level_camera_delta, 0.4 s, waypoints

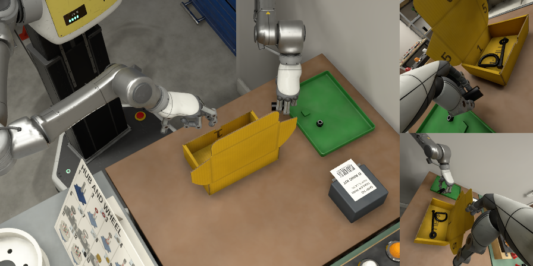R -103 1319 862, 0 100 0, 99 0 16, 104, tips 9 -10 133, 26 112 135, 7 113 135, -11 43 72. L 170 1555 1073, 1 100 0, 5 0 100, 19, tips 15 -32 134, 25 -66 135, 6 -66 135, -11 -47 60. Base. Camera 1646, -4 85 53, 100 5 0

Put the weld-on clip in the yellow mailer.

R500500499500500500500t500500500i500500500m499500500 L381487402499553501485t500478493i499510497m500510496r500500500
